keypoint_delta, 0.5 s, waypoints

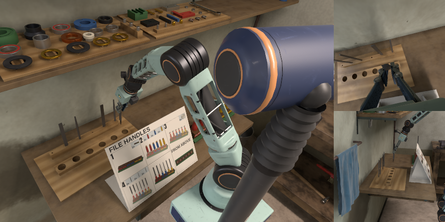R -154 726 833, -30 90 31, 72 0 70, 12. Base. Camera 942, 6 65 75, 100 -9 0

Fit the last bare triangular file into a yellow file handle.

R685469563507500509491499493 B500500500
